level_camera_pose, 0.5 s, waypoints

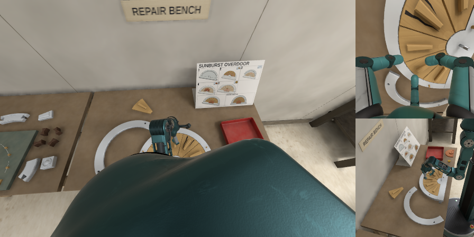R -41 690 277, -1 100 -1, -47 -2 -88, 50, tips 0 -35 141, 28 16 137, -28 16 137. Base. Head -37 61. Camera 1620, 0 87 49, 100 0 0
R490673319499600499453498412050t500500500i500500500m500500500 B500500500 E500500

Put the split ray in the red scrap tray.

R513677315500600500447500415041t500504496i497498498m503499499 B500500499
